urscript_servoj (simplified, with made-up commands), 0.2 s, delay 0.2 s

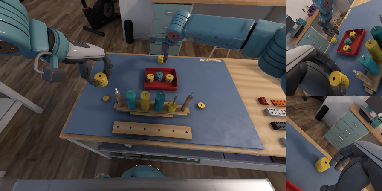R joints 101 20 -99 73 58 -64 68, 676 -111 88, -1 -1 -100, 100 -8 0, 47, tips 15 16 124, 24 78 125, 7 78 125. L joints 109 56 -82 137 75 -72 51, 421 133 200, 0 1 -100, -82 57 1, 28, tips 15 -26 124, 24 -68 125, 6 -70 125. Torso joints 232. Base. Head 0 56. Camera 171 0 474, 56 0 -83, 0 -100 0
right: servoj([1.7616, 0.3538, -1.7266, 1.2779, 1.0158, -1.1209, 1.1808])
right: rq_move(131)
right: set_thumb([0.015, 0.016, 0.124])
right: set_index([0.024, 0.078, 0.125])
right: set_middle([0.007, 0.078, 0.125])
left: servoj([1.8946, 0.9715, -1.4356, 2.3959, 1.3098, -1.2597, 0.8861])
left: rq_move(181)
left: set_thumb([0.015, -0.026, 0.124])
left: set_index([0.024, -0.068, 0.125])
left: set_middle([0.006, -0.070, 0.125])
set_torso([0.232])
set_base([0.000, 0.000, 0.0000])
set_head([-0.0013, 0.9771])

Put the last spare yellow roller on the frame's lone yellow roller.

right: servoj([1.7209, 0.1654, -1.7009, 0.8648, 1.0975, -1.0127, 0.9616])
right: set_thumb([0.016, 0.017, 0.124])
left: servoj([1.8967, 0.9714, -1.4336, 2.3965, 1.3130, -1.2608, 0.8866])
left: rq_move(220)
left: set_thumb([0.017, -0.044, 0.119])
left: set_index([0.023, -0.059, 0.122])
left: set_middle([0.006, -0.061, 0.122])
set_base([0.000, 0.000, -0.0001])
set_head([-0.0026, 0.9774])
